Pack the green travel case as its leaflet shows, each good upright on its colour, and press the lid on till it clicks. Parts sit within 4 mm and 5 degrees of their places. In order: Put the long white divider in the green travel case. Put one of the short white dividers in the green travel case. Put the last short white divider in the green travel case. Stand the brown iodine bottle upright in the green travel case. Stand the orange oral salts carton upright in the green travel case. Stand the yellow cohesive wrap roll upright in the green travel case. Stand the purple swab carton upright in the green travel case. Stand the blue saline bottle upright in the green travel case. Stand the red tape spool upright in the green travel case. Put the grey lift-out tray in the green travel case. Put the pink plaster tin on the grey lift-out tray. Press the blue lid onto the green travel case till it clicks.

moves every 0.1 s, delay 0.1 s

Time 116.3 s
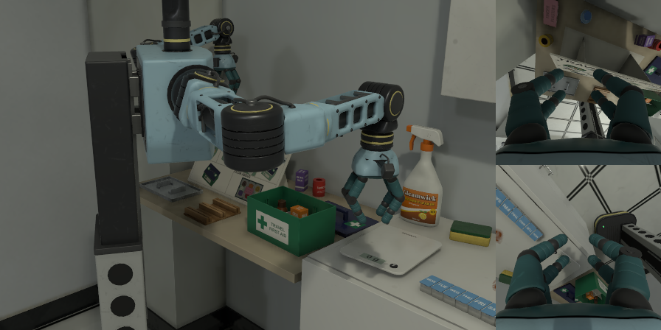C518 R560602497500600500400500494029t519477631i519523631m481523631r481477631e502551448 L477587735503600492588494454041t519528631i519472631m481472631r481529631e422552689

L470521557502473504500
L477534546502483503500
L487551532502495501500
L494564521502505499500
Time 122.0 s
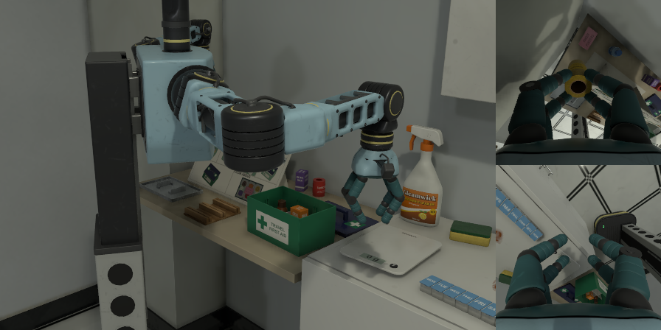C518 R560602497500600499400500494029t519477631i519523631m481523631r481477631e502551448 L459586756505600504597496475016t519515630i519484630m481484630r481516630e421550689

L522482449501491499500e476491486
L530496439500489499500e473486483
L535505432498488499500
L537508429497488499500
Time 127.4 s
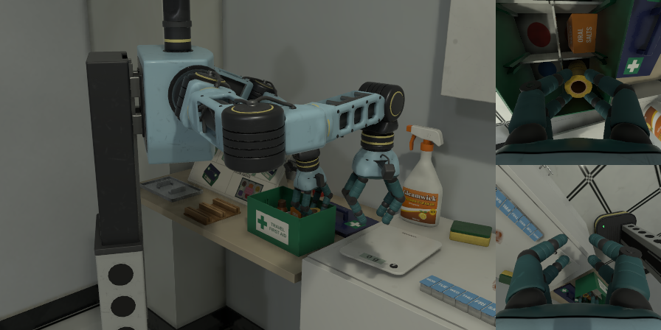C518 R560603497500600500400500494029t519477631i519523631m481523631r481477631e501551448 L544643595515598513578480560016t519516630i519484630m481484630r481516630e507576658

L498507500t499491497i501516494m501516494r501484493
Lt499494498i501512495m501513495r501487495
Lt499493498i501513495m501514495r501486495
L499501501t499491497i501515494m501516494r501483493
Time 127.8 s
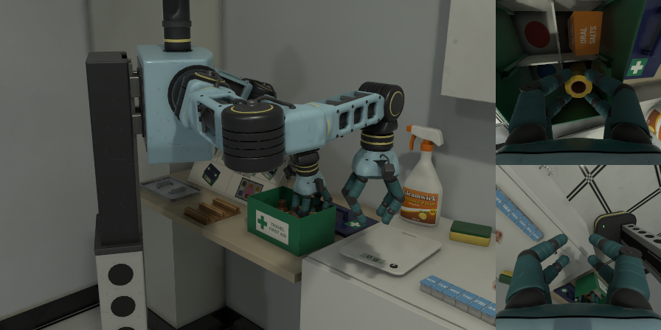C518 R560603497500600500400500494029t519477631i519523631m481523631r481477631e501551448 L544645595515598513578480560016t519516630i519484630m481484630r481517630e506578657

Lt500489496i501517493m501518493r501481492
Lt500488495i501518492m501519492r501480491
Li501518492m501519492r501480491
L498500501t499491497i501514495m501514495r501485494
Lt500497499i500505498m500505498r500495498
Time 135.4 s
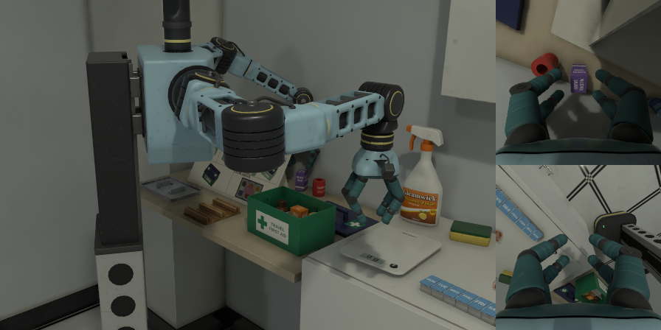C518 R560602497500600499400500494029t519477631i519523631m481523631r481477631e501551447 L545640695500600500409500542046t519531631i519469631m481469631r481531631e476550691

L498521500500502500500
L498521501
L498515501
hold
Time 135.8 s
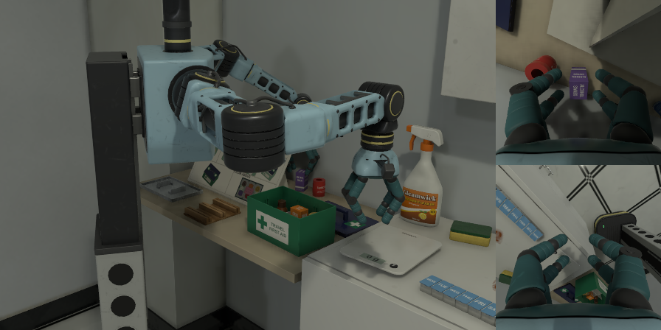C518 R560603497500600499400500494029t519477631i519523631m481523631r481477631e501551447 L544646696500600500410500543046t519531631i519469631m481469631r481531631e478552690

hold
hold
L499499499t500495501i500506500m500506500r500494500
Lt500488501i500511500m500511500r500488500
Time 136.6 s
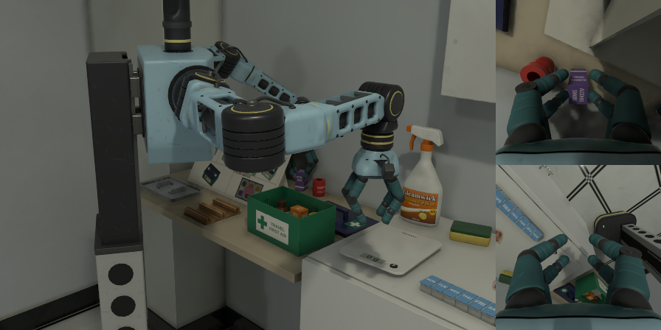C518 R560603497500600499400500494029t519477631i519523631m481523631r481477631e501551447 L544648696500600500410500544021t519520629i519483629m481478630r481522630e479553690

Lt500478491i500529484m500537481r500462480
Lt500476487i500533478m500543473r500456473
L499496500500502500500t500511505i500485507m500501501r500499501
L498491500500505500500t500513505i500482507r500499501
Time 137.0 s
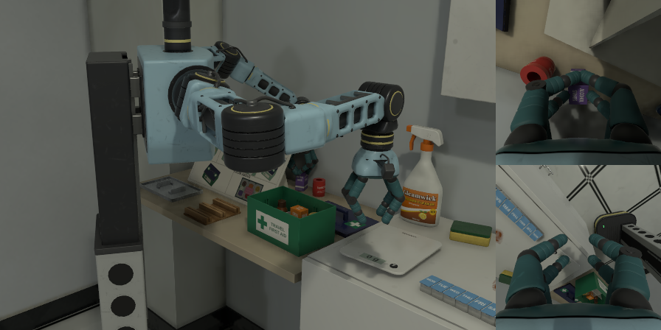C518 R560602497500600499400500494029t519477631i519523631m481523631r481477631e501551447 L544648696500600500410500544000t519507626i519498623m481479630r481520630e479553690

L498488500500515500500i500482507
L497488500500528500500m500504501
L497490500500540500500i500496501m500505500r500496500
L497491501500547500500r500495500
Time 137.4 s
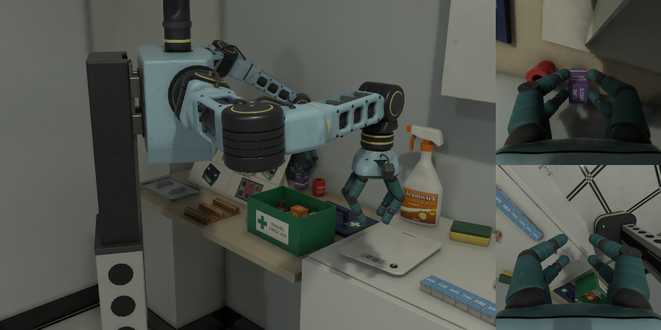C518 R560602497500600499400500494029t519477631i519523631m481523631r481477631e501551448 L544644696500600500421500561023t519520631i519480631m481477632r481523632e477552691

L497490500500549501500t500499500m500506499r500494499
L497487500499549501500
L495484499499549501500m500506498r500493498
L495480497499549501500m500507498
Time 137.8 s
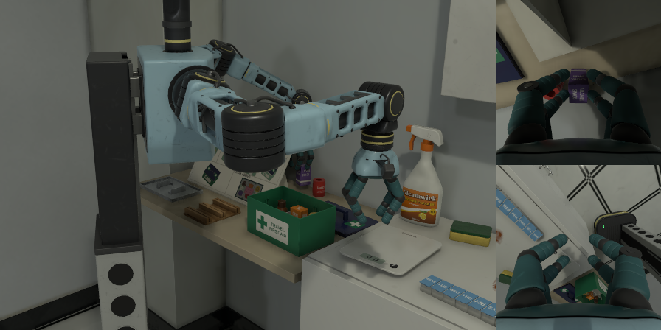C518 R560603497500600499400500494029t519477631i519523631m481523631r481477631e501551447 L543641696499600499466500594023t519519631i519480631m481478632r481522632e475551691

L498477492499547502500r500492498
L506475484499544503500m500508497
L515474474498542503500r500492497
L522474467498540504500m500509497r500491497e527489488
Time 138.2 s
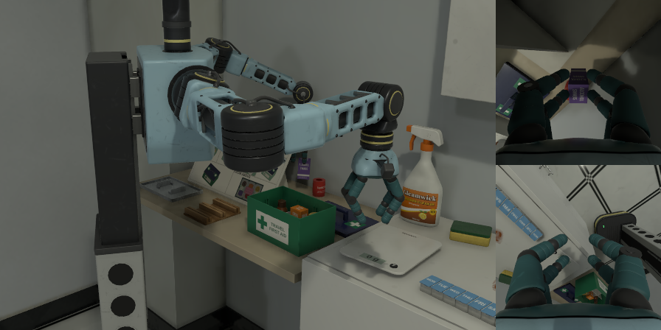C518 R560602497500600499400500494029t519477631i519523631m481523631r481477631e501551447 L544633693497600499520501598023t519519631i519480631m481478632r481522632e474550692

L527474462498539503500
L530474458498539503500r500490497
L530476453497540502500m500510497
L530478450496541502500
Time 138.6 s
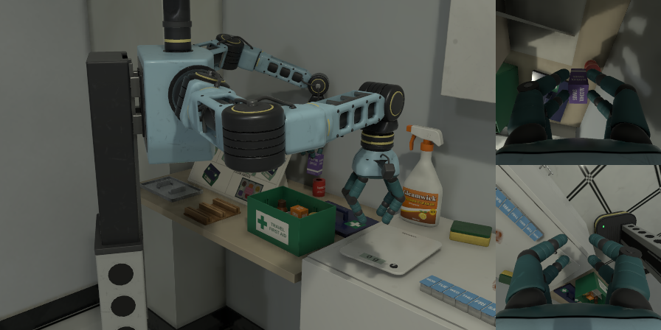C518 R560603497500600499400500494029t519477631i519523631m481523631r481477631e501551448 L553625680492600499562505579023t519519631i519480631m481478632r481522632e483546688

L523481449496542500500r500489496
L513483451496544499500m500511496
L498484453495546498500
L482485457495547498500m500512496r500488496
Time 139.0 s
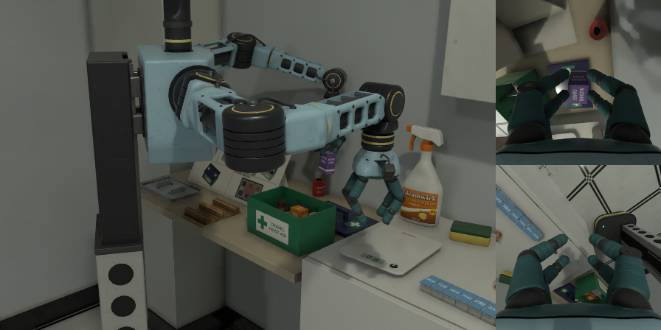C518 R560603497500600499400500494029t519477631i519523631m481523631r481477631e501551447 L561619663491600499592508539023t519519631i519480631m481478631r481521631e492545681

L470486461495548498500e486491509
L463488465496549497500m500512496e483491511
L460492470496549497500m500513496r500487496
L457497477496549497500
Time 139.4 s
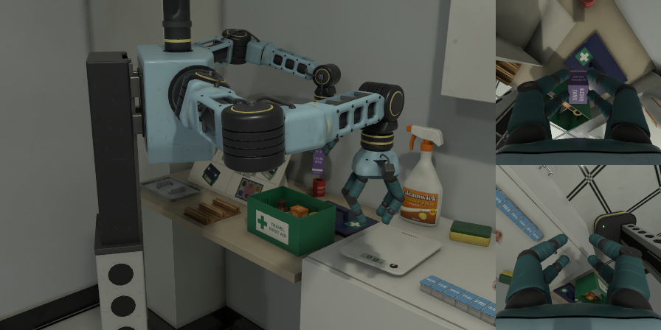C518 R560602497500600500400500494029t519477631i519523631m481523631r481477631e501551447 L552614650494600499598506483023t519519631i519480631m481478631r481522631e489542683

L455501486496548498500r500486496
L453505493496548498500m500514496
L452509498497548498500
L451511501497549498500m500515496r500485496
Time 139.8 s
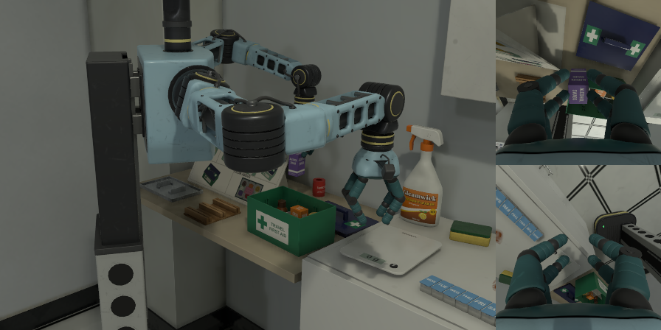C518 R560603497500600500400500494029t519477631i519523631m481523631r481477631e501551447 L538614644497600498574501433023t519519631i519480631m481478631r481521631e480542689

L452515501498549498500
L455520499499548498500e469509510
L459528497500547498500m500516495r500484495
L464535495500545499500
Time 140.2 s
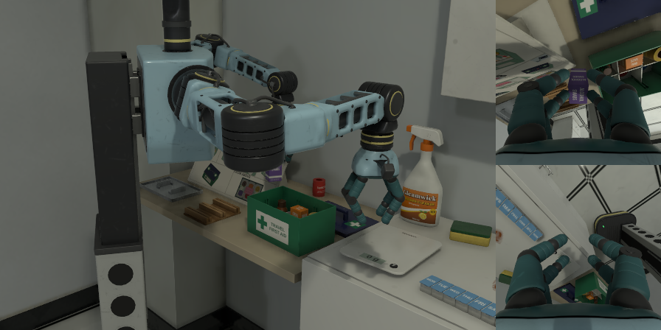C518 R560602497500600500400500494029t519477631i519523631m481523631r481477631e501551448 L522620644499600498526498403023t519519631i519480631m481479632r481521632e468546694

L467542494501544499500
L469546493501544499500
L471545493501541499500m500517494r500483494
L474541493501536499500e500516500
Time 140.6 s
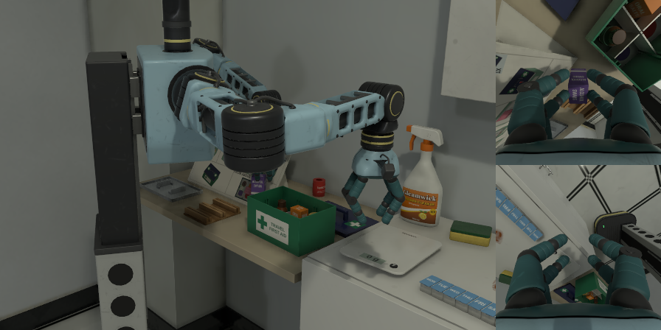C518 R560603497500600500400500494029t519477631i519523631m481523631r481477631e502551448 L511634642499600500474499403023t519519631i519480631m481479632r481521632e464550695

L480533495500527499500m500518494e501516498
L488524497500516499500e499515499
L494516499r500482494
L497513500500502500500r500482493
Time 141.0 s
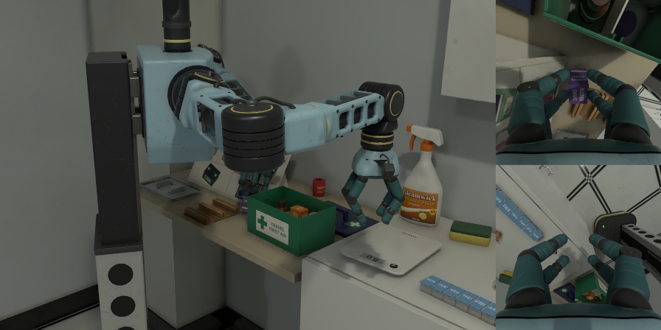C518 R560602497500600500400500494029t519477631i519523631m481523631r481477631e502551448 L506645640500600500446500416023t519519631i519480631m481479632r481521632e464556694

L498510500m500519493
Lr500481493
hold
hold
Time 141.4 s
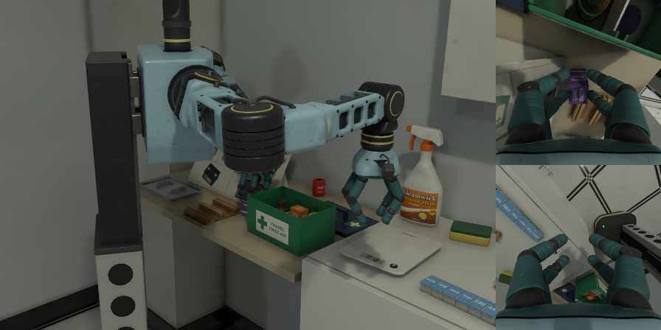C518 R560603497500600500400500494029t519477631i519523631m481523631r481477631e502551448 L505648640500600501446500416023t519519631i519480631m481479631r481521631e465557694

Lm500520493r500481493
L500501500t500507500i500494500m500513494r500487494
Lt500512501i500489501m500507496r500493496
Lt500511500m500505496r500495496
L499500500i500493500m500504497r500497497
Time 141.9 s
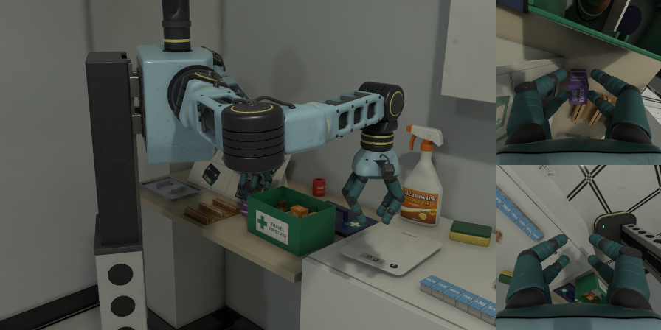C518 R560603497500600500400500494029t519477631i519523631m481523631r481477631e502551448 L505648640500600500446500416037t519527631i519474631m481478630r481522630e465557694

Lm500502498r500498498
Lm500501499r500499499
Lm500499500r500501500
Lm500498500r500502500
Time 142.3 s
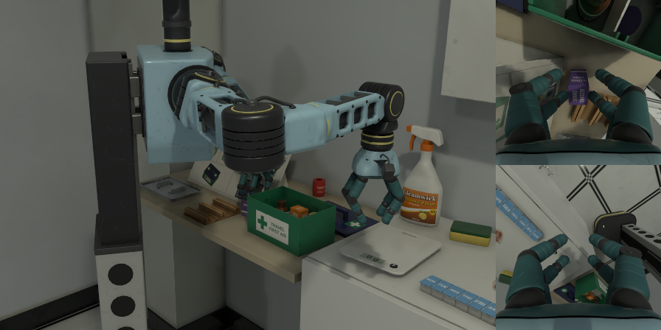C518 R560603497500600500400500494029t519477631i519523631m481523631r481477631e502551448 L505648640500600500446500416046t519531631i519469631m481477629r481523629e465558694

Lm500496501r500503501
Lm500495501r500505501
Lm500494502r500506502
Lm500495501
Lm500496501r500504501
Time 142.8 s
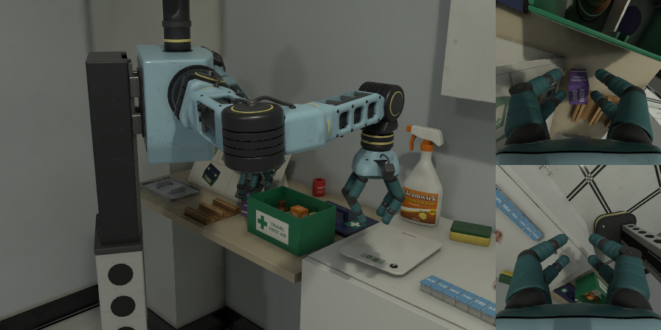C518 R560603497500600499400500494029t519477631i519523631m481523631r481477631e502551448 L505648640500600500446500416046t519531631i519469631m481472630r481528630e465557694

hold
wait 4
L500488502501501500500
L502476505502502499500
L508468515507508499500
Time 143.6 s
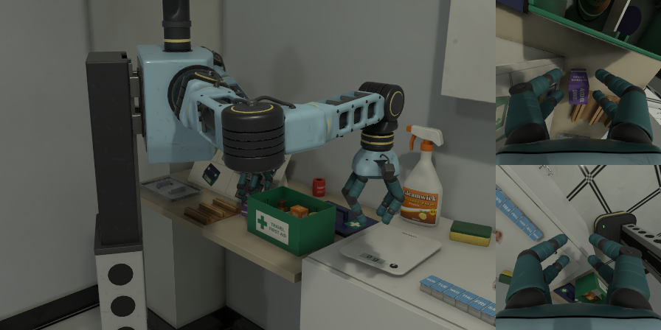C518 R560603497500600499400500494029t519477631i519523631m481523631r481477631e502551448 L505648640500600501446500416046t519531631i519469631m481469631r481531631e464557694

L513469521511516499500
L513475512510529500500
L511483497505539502500t500504500i500496500m500496500r500504500
L505491487501547504500
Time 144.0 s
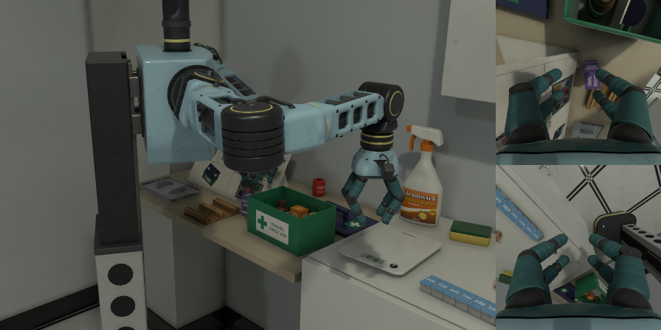C518 R560602497500600499400500494029t519477631i519523631m481523631r481477631e502551448 L509638646502600509433508426046t519531631i519469631m481469631r481531631e462554695

L502497487499550505500e514495497
L499504495498551505500e504496500
L497509504497551505500e497496501
L495512510496550505500e489501502
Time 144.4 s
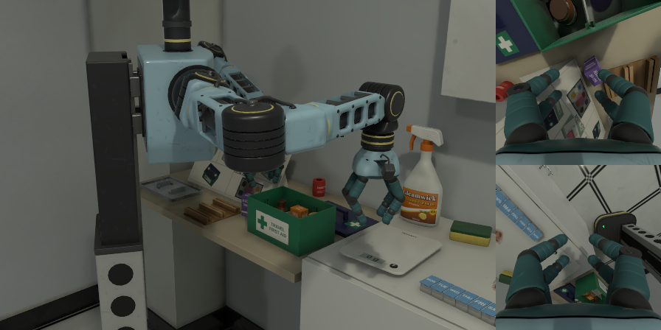C518 R560603497500600500400500494029t519477631i519523631m481523631r481477631e502551448 L511636642502600508404504474053t519535631i519466631m481466631r481534631e467553694

L494513512496550505500
L492511512497548503500
L490508511500544501500
L485499507506530496500
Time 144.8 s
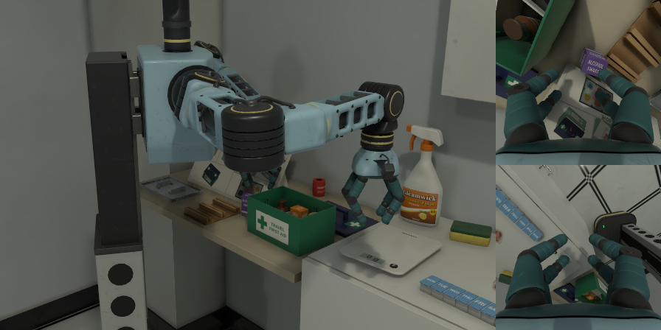C518 R560602497500600500400500494029t519477631i519523631m481523631r481477631e501551448 L509640645500600504405499531053t519535631i519465631m481465631r481535631e462553695

L481490503510515493500
L484488500509505492500
hold
hold
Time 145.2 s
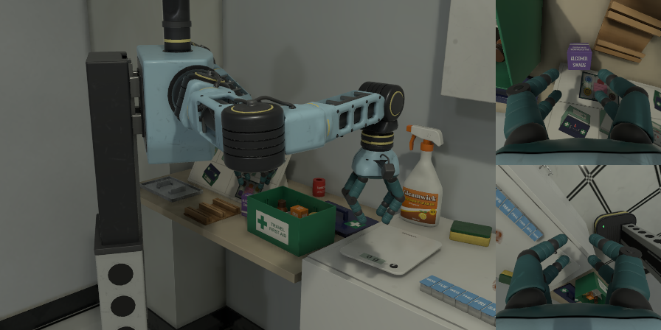C518 R560602497500600500400500494029t519477631i519523631m481523631r481477631e502551448 L504638647507599511416500555053t519535631i519465631m481465631r481535631e455554696

L499500500501499500500
hold
hold
hold
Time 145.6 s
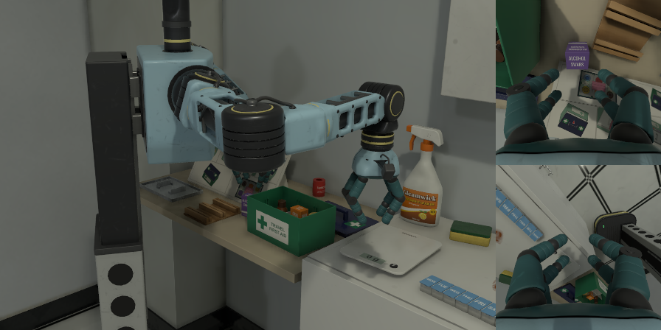C518 R560603497500600499400500494029t519477631i519523631m481523631r481477631e502551448 L504638647509599513416500555053t519535631i519465631m481465631r481535631e455554696

L499509499
L499519499
L500526499
L500525499e511510498
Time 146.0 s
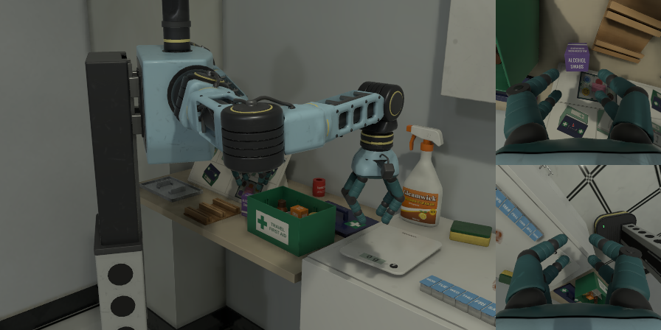C518 R560602497500600499400500494029t519477631i519523631m481523631r481477631e502551448 L503640647508599513416500555053t519535631i519465631m481465631r481535631e457554695

L500517499
hold
L499502500
hold
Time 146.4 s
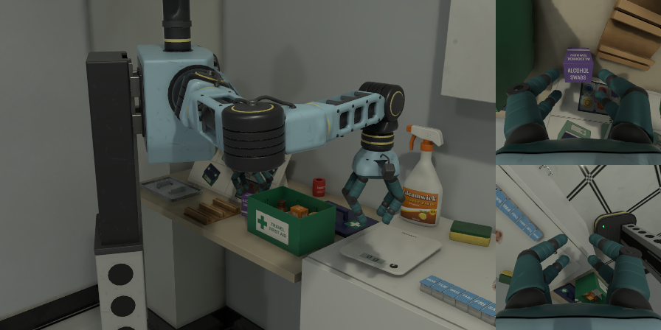C518 R560603497500600499400500494029t519477631i519523631m481523631r481477631e502551448 L504647646508599513416500554053t519535631i519465631m481465631r481535631e461557695

hold
Lt500494500i500506500m500506500r500494500
Lt500488500i500512500m500512500r500488500
Lt500488500i500512500m500512500r500488500
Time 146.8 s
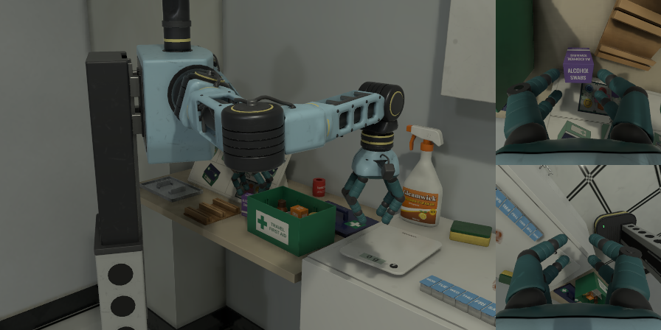C518 R560603497500600499400500494029t519477631i519523631m481523631r481477631e502551448 L504647646508599513416500555049t519532631i519467631m481467631r481533631e460557695

Lt500497499i500505499m500505499r500495499
Lt500488496i500521494m500520494r500480494
Lt500476490i500537482m500534483r500466483
Lt500469486i500545474m500541475r500459475
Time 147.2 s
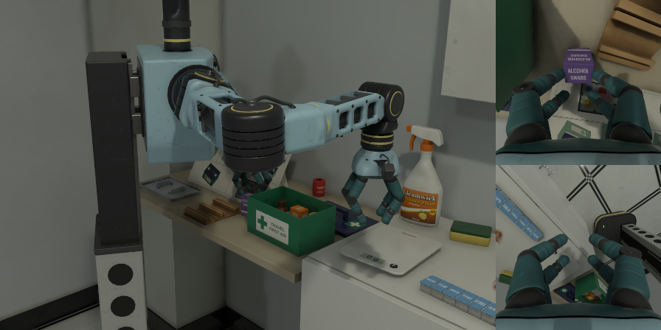C518 R560603497500600499400500494029t519477631i519523631m481523631r481477631e502551448 L504647646509599513416500554035t519525630i519475631m481483629r481517629e460557695

Lm500528482r500472482
Lt500468486i500546473m500523485r500477485
Li500545473m500522486r500478486
Lt500470487i500545474
Lt500471488i500544475m500521487r500479487
Lt500472489i500542477m500519488r500481488
L500493500499501502500t500474490i500541479m500518490r500482490
L503480501497503504500i500539480m500516490r500484490
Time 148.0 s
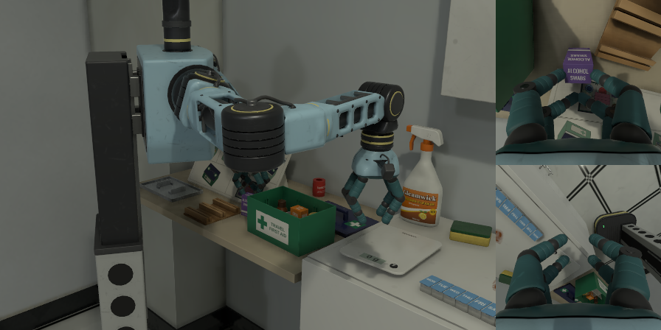C518 R560603497500600499400500494029t519477631i519523631m481523631r481477631e502551448 L504647646509599513416500555032t519524630i519475631m481495625r481505625e460557695

L512464500496506505500t500476491i500538481m500515491r500485491
L525450497495511503500t500477492i500536483m500514492r500487492
L533442491498516502500t500478492i500535484m500512493r500488493
L535438484504521502500t500478493i500534485r500488494
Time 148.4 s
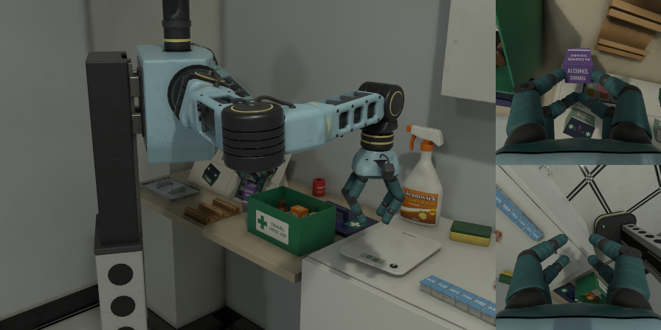C518 R560602497500600499400500494029t519477631i519523631m481523631r481477631e502551448 L507638646505600509420499559032t519524630i519475631m481495625r481505625e458554695

L528443471509521507500m500511494r500489494
L518453455513517514500t500479493e585472469
L510469440510511516500i500533486m500510494r500490494e591476456
L504485431504505513500t500480494i500532487m500509495r500491495
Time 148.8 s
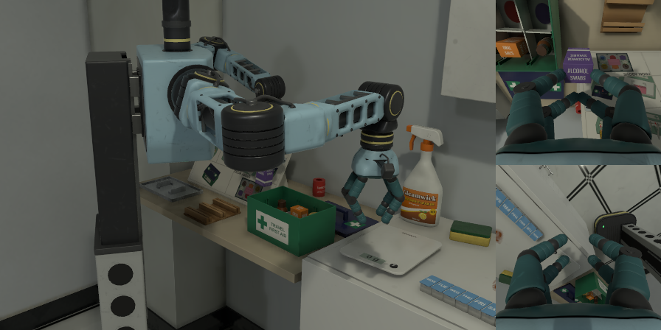C518 R560602497500600499400500494029t519477631i519523631m481523631r481477631e502551448 L517619639500599514435489575033t519524630i519475631m481495625r481506625e474547692

L500498434501501504500i500531488
L495506445503499494500t500481494m500508496r500492496
L494508463505499490500i500530488
L495506480504500492500t500483495i500529489m500506497r500494497
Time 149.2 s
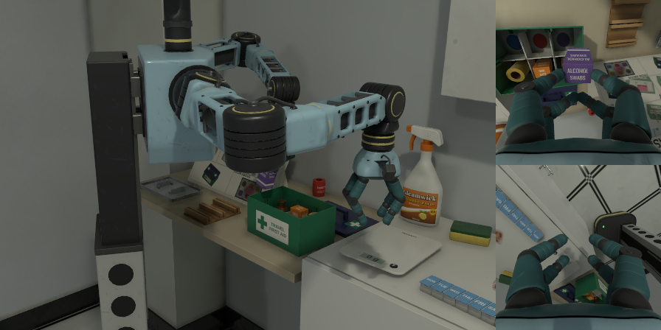C518 R560603496500600499400500494029t519477631i519523631m481523631r481477631e501551448 L519616617492598521439479577033t519524630i519475631m481494625r481506625e498543676

L497502492502500496500t500484495i500527490m500505498r500495498
Li500526490m500504498r500496498
L499500501t500485496i500526491
Li500525491m500503498r500497498
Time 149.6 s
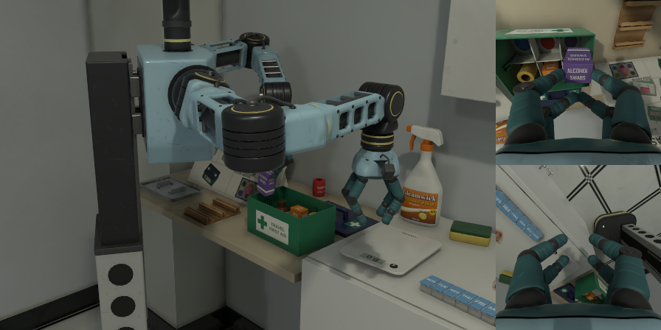C518 R560603497500600500400500494029t519477631i519523631m481523631r481477631e501551448 L518617612499597525438480576033t519524630i519474631m481494626r481506626e503544671

L499501501t500486496m500503499r500497499
L499509501
L499519501499499499500i500524492m500503499r500497499
L499528501
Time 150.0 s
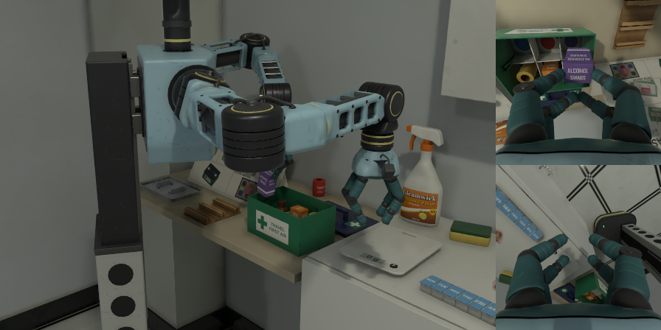C518 R560603497500600500400500494029t519477631i519523631m481523631r481477631e501551448 L518619612499597525438480576034t519524631i519475631m481493626r481507626e503544671

L499533501
L499536501m500502499r500498499
L498538500
L498539500
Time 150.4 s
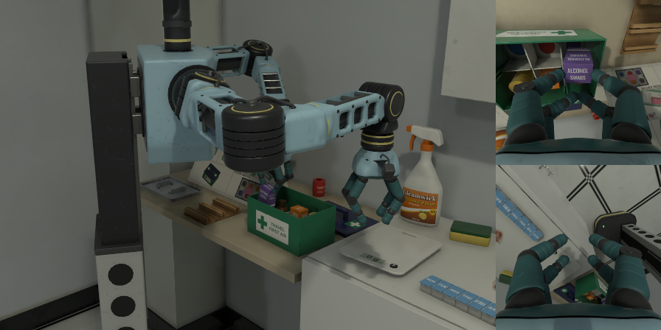C518 R560603497500600500400500494029t519477631i519523631m481523631r481477631e501551448 L518630612499597524437481575034t519524631i519475631m481493626r481507626e505549670

L498538500t500486496i500523492
L499532501
L499524501
L499517501
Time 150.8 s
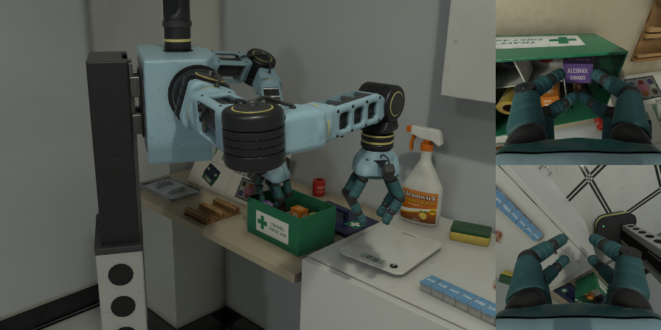C518 R560603497500600500400500494029t519477631i519523631m481523631r481477631e501551448 L518642612499597524437481575034t519524631i519474631m481493626r481507626e506556667

L498512501
L499507500
L499503500
hold
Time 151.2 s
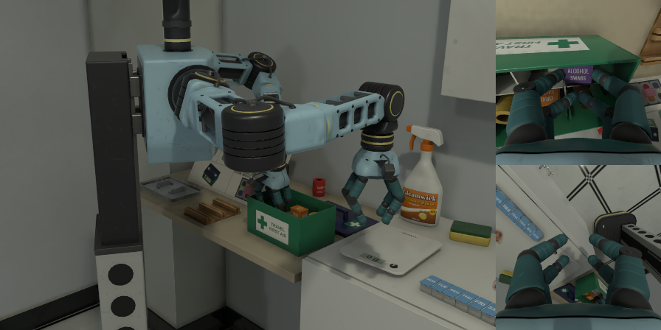C518 R560603497500600500400500494029t519477631i519523631m481523631r481477631e501551448 L518646612500597524437481575034t519524631i519475631m481493626r481507626e507559667

Lt500484495i500524491m500504498r500496498
Li500525491m500505497
Lt500483495i500526491r500495497
Lt500482495i500527490m500506497r500494497
L499500501t500481494i500528489m500507496r500493496
Lt500490498i500515496m500504499r500496499
Lt500501500i500499500m500499500r500501500
Lt500502500i500498500m500498500r500503500
Lt500504500i500496500m500496500r500504500
Lt500507500i500492500m500485503r500515503
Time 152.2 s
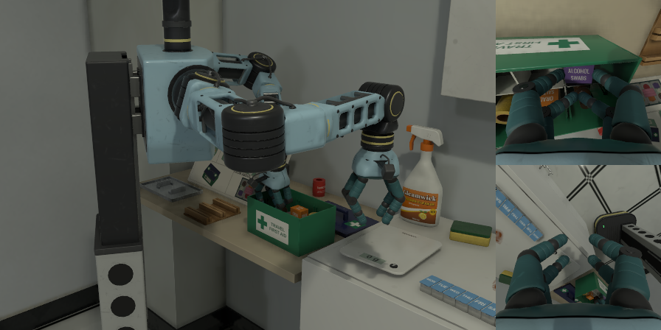C518 R560603497500600500400500494029t519477631i519523631m481523631r481477631e501551448 L518646612500597524437481575037t518527631i519474631m481493626r481508626e506559667

Lt500508500i500492500m500481504r500518504
Lt500503500i500497500m500482504r500517504
Lt500499500i500501500m500488502r500512502
Lt500497500m500493501r500507501
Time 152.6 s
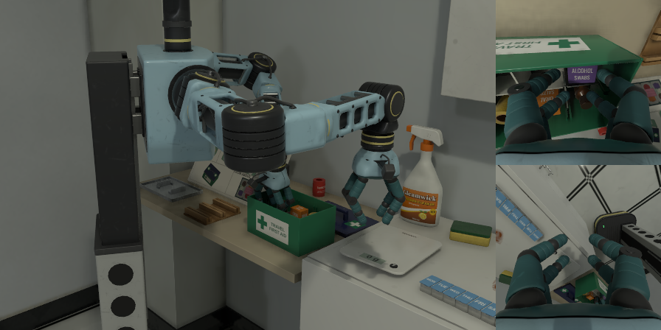C518 R560603497500600500400500494029t519477631i519523631m481523631r481477631e501551448 L518646612500597524437481575051t518534631i519467631m481477629r481523629e507559667

Lt500498500m500496501r500505501
Lm500497501
hold
hold
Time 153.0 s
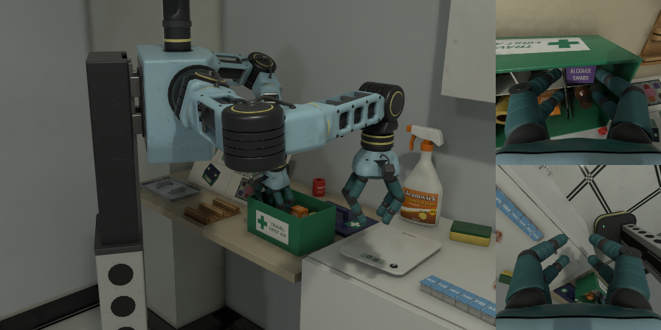C518 R560603497500600500400500494029t519477631i519523631m481523631r481477631e501551448 L518646612500597524437481575046t518531631i519469631m481469631r481531631e507559667

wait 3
L499500501
hold
hold
L498487501
L498473501500499500500e499481505
L495459502500497500500e496475509
L491451503500494500500
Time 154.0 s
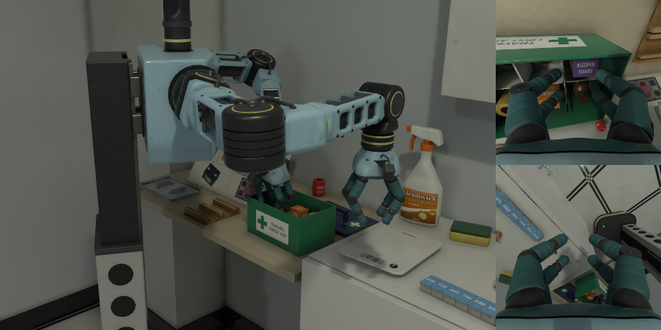C518 R560603497500600500400500494029t519477631i519523631m481523631r481477631e501551448 L518641612500597524437482575046t518531631i519469631m481469631r481531631e506557667

L487441503501489499500
L486433504501484498500
L492426502501482496500
L499422500500482495500t500496500i500504500m500504500r500496500
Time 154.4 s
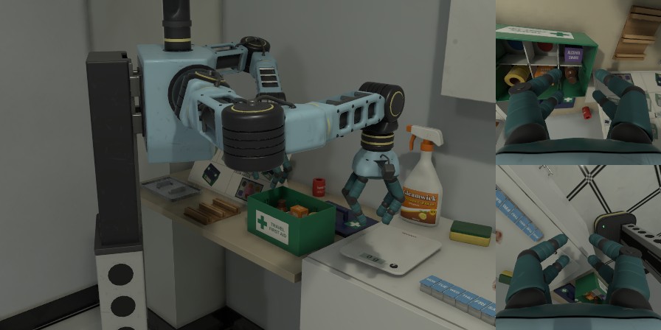C518 R560603497500600500400500494029t519477631i519523631m481523631r481477631e501550448 L514621613499597524427483566046t518531631i519469631m481469631r481531631e503547672

L505420498500482495500t500492499i500512498m500513498r500488498
L507419497500482495500t500496500i500504500m500504500r500496500e489461499
L508419497500482495500t500489498i500517496m500517496r500483496e489461496
L507421499500482495500t500501501i500497501m500497501r500503501e488463495
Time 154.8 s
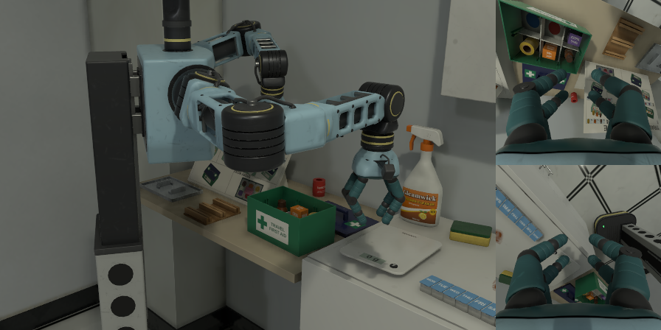C518 R560603497500600500400500494029t519477631i519523631m481523631r481477631e501551448 L516594612500597523414489550033t518525631i519476630m481476630r481524630e499535674

L504430508500481495500e482468501
L501444520499480494500e471471510
L495465538498478493500e459485525
L490483555497476493500t500501500e448504538
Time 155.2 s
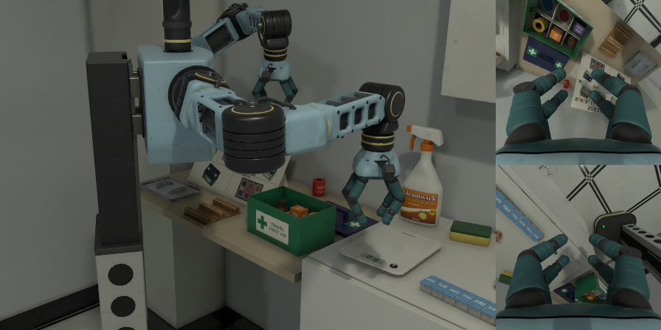C518 R560603496500600500400500494029t519477631i519523631m481523631r481477631e501551448 L518572615502597522405495530036t518526631i519474631m481475631r481526631e492523674

L485499568497475493500e439523545
L484508576497474493500e432536544
L483513579497474493500e425543538
L482514579496474493500
